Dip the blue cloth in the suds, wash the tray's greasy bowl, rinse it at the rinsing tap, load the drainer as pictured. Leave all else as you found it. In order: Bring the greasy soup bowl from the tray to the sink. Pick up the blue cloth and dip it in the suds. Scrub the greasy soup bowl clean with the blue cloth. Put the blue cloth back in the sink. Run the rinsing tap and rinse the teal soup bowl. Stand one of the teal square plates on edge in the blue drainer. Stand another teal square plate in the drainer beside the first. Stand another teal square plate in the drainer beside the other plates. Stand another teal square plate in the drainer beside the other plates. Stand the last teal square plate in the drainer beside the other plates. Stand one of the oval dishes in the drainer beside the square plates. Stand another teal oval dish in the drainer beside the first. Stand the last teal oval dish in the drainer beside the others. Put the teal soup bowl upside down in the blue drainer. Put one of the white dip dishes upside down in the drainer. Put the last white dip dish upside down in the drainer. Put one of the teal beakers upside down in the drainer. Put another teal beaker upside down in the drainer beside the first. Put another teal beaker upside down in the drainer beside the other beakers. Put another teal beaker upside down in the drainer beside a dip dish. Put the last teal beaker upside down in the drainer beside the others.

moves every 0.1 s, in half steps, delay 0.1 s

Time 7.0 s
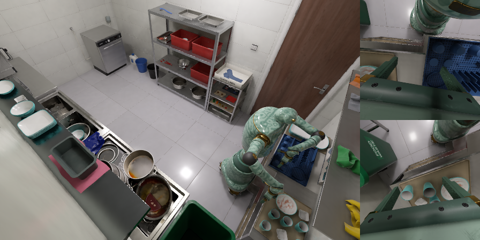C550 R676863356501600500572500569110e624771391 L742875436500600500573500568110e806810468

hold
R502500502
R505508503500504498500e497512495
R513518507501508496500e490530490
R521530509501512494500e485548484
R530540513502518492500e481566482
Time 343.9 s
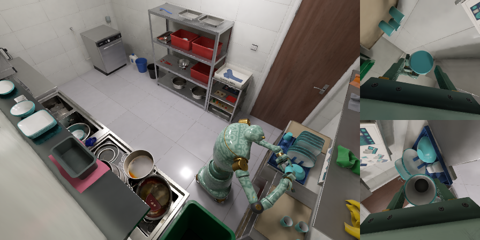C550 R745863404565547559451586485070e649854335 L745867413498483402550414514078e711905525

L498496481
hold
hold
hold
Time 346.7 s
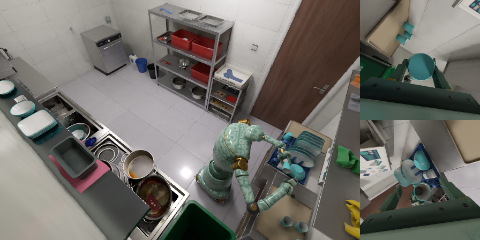C550 R738863385565562545438577483097e639848332 L749871427489515402524404483060e722893539

R489520446479520520500 L508506551536512467500
R489518446479520520500 L509504553536510467500
R487518446479520520500 L509504553535510469500
R487518446479520520500 L509506553535512469500
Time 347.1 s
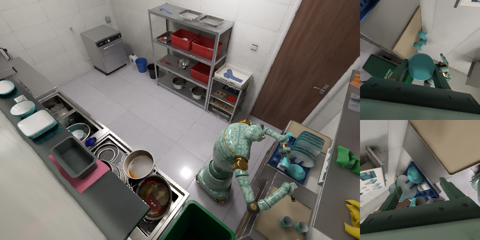C550 R736866375560575528427566482097e639845332 L751872437489539409502408460060e729881547

R487518446479522520500 L509506553535512469500
R487518446479522520500e510484500 L509504553535510469500
R487516448479520520500 L511504554533510468500
R485516448479520520500 L511504554533512468500
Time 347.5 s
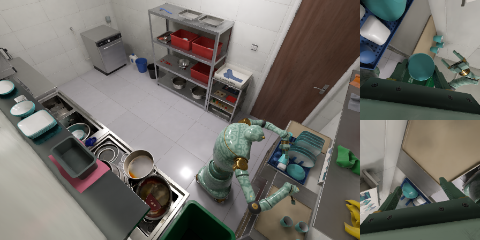C550 R733870363551585507416552486097e641843332 L753874449495563423478424439060e733869553

R485516448479522520500 L513504554535512469500
R485516448479522520500 L513502556535510469500
R485514448479520520500 L513502556535510469500
R485514448479520520500 L513502556535510469500
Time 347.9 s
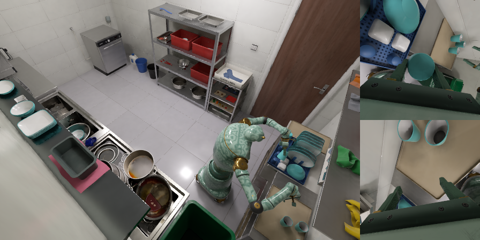C550 R730874351538592487407537493097e644841332 L756875461506581442457449425060e735860557

R483516447479520520500 L513500554535510469500
R484514450479520520500 L515500554535510469500
R484512450479520520500 L514500556535510469500
R482514449479522520500 L522502560531510472500
